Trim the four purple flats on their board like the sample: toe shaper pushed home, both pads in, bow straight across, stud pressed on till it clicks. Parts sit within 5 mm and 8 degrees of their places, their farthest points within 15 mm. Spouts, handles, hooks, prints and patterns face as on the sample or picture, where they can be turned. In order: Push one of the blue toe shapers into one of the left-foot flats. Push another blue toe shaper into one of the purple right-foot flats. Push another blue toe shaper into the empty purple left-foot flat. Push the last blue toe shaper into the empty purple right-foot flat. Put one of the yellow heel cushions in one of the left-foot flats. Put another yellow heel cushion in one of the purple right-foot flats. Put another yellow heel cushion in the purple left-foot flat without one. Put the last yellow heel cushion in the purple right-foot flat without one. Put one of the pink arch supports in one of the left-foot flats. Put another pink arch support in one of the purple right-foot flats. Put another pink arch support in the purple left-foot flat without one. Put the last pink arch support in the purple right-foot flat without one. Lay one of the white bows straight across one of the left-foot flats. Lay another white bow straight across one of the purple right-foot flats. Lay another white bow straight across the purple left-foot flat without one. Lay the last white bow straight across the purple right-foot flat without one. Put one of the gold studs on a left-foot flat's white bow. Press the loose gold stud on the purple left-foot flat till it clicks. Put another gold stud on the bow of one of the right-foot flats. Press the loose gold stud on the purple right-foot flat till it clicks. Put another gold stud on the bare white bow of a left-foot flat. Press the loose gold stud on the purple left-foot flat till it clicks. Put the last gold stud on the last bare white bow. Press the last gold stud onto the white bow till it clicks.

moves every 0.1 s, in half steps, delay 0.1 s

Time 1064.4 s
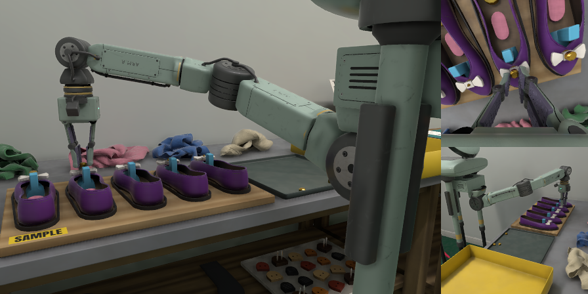C511 R418553459500600500402500481016e507508455

R500508500
hold
hold
R500502500500500500510
R500502500500500500506
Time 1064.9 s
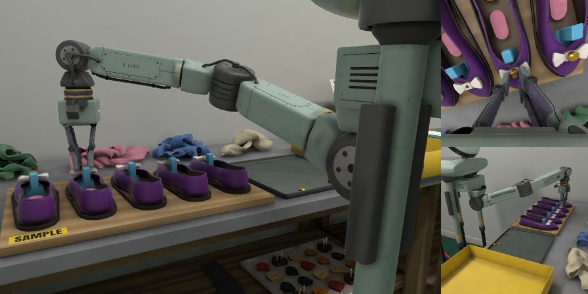C511 R418554459500600500402500481016e507508456

hold
hold
R500498500
R500490500
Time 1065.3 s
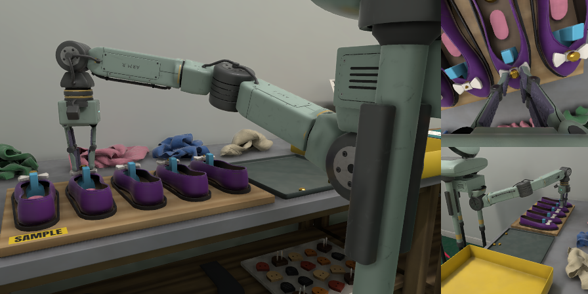C511 R418554459500600500402500481022e507508456

R500484498500500500478
R501486494
R501492492
R501498494
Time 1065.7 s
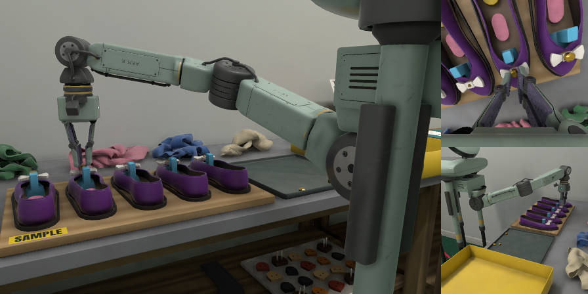C511 R418551458500600500402500481003e507507455

hold
R500504498
R500506500
R500510500
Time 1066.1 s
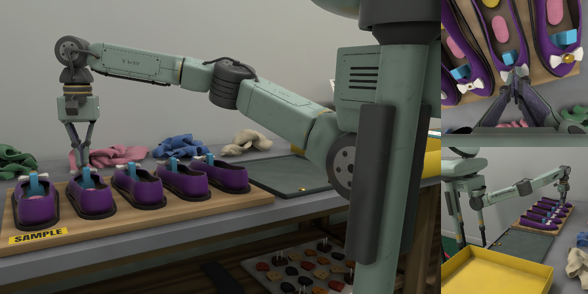C511 R418552458500600500402500481000e507507455

R500514500
R500520500
R500526500
R500530502
